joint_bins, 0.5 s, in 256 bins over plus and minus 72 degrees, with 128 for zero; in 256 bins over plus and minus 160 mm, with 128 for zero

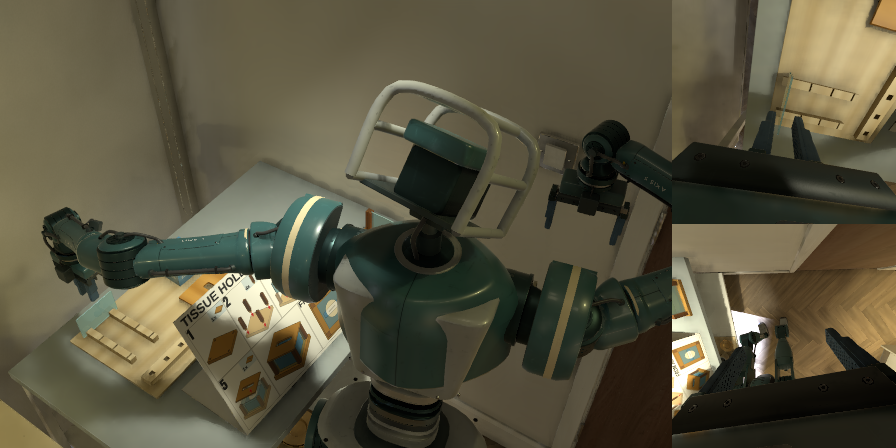R joints 113 56 -92 121 -70 98 -113, 361 -209 1133, 0 0 -100, 0 -100 0, 110. L joints 97 117 -119 56 101 -69 -74, 34 773 882, 0 0 -100, -19 -98 0, 24. Torso joints 443. Base. Camera -733 -196 2117, 66 30 -69, 39 -92 -3

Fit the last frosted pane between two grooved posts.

128 128 128 128 128 128 128 255 133 126 120 125 130 131 126 55 128 128 128 128
